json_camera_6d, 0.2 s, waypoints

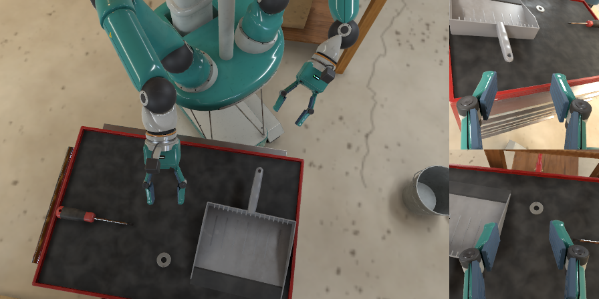R -132 107 793, 0 93 38, -100 0 -1, 55. L 163 -91 900, -54 82 18, -84 -52 -13, 58. Camera 1001, 0 -32 -95
{"right": {"position": [-0.132, 0.107, 0.793], "rotation": [0.006, 0.379, -0.925, -1.000, 0.003, -0.006], "gripper": 0.055}, "left": {"position": [0.163, -0.091, 0.900], "rotation": [0.011, 0.226, -0.974, -0.843, -0.522, -0.131], "gripper": 0.058}}

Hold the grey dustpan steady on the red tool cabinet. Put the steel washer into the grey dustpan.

{"right": {"position": [-0.147, 0.154, 0.808], "rotation": [-0.004, 0.388, -0.922, -1.000, -0.025, -0.006], "gripper": 0.055}, "left": {"position": [0.154, -0.052, 0.911], "rotation": [0.085, 0.340, -0.937, -0.863, -0.445, -0.240], "gripper": 0.058}}
